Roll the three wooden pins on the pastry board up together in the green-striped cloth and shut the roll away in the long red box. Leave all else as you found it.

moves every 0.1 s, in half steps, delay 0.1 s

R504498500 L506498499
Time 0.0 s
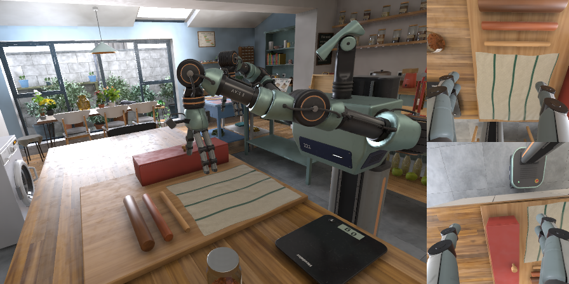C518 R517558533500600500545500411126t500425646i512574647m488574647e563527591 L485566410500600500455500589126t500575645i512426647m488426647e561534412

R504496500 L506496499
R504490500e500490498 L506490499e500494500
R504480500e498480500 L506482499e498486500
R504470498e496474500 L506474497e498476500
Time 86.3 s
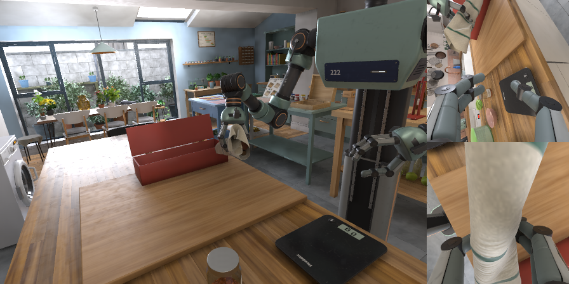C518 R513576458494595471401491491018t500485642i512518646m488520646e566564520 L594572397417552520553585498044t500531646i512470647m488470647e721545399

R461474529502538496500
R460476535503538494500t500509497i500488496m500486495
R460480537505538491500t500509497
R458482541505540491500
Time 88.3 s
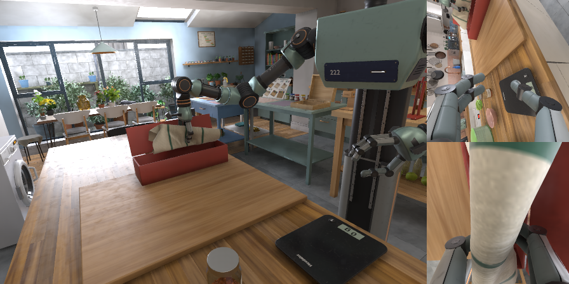C518 R466581502500600499453501588006t500489642i512511645m488514646e537541534 L594572397417552520553585498044t500531646i512470647m488470647e721545399

R504500502
hold
hold
R502496500
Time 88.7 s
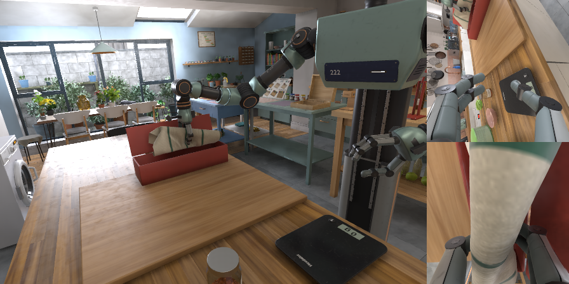C518 R466583503500600500453500588006t500489642i512511645m488514646e537541534 L594572397417552520553585498044t500531646i512470647m488470647e721545399

hold
hold
hold
hold
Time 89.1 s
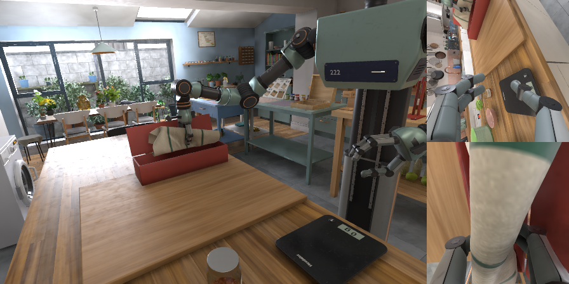C518 R466583503500600500453500588006t500489642i512511645m488514646e537541534 L594572397417552520553585498044t500531646i512470647m488470647e721545399

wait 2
R494500497500498500500
R483508494500494500500
R477518489500490500500
R476528487500488500500
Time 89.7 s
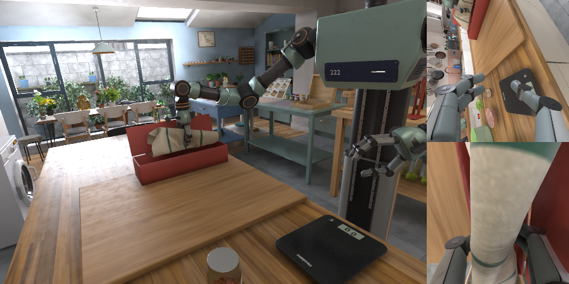C518 R464584502500600500451500587006t500489642i512511645m488514646e536541532 L594572397417552520553585498044t500531646i512470647m488470647e721545399

R483532490500490500500
R492532497500492502500
R498530498
R502526500
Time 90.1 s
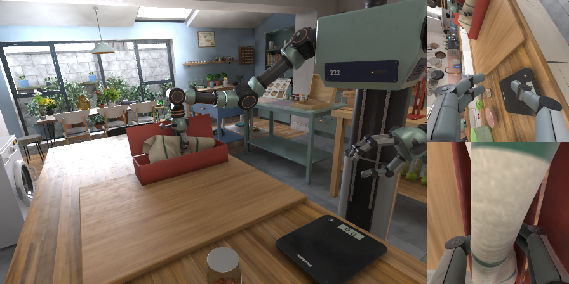C518 R460592500501600500444501583006t500489642i512511645m488514646e535540526 L594572397417552520553585498044t500531646i512470647m488470647e721545399

R502522500
R502518500
R502508500
hold
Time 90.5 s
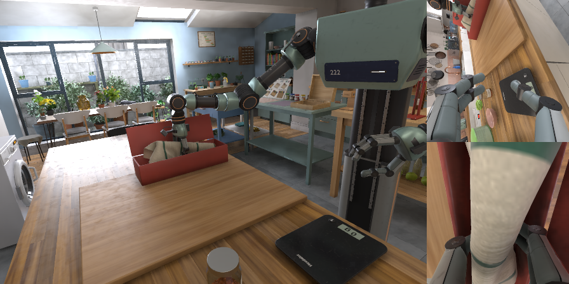C518 R459597500500600500444500583006t500489642i512511645m488514646e535541524 L594572397417552520553585498044t500531646i512470647m488470647e721545399

hold
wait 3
R504494500
hold
hold
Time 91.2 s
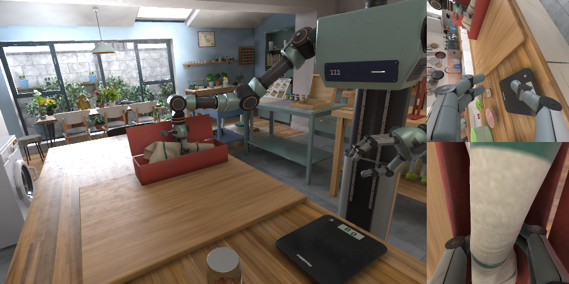C518 R459598500500600500444500583006t500489642i512511645m488514646e535542524 L594572397417552520553585498044t500531646i512470647m488470647e721545399

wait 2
R504496500t500510496i500490496m500487495
Rt500503500i500497499m500494498
R504494500t500492503i500507501m500504500
Rt500489503i500510501m500507500
Rt500489502i500511501m500507500
